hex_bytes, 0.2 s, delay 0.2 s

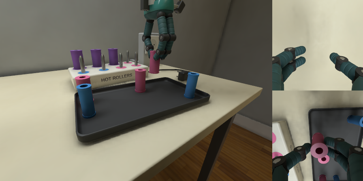R 55 38 351, 1 100 -1, 47 -1 -88, 23, tips 0 -20 146, 12 20 147, -12 21 147. L -421 -7 62, 2 100 1, -54 0 84, 46, tips 0 32 146, 12 -31 147, -12 -31 147. Base. Head -33 24. Camera 943, 0 41 91, 100 0 0

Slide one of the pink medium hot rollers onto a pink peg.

8076E66CA8067FC803EF2800800800800800800800800800800800800800800800A2E800800800800800800800800800800800800800800
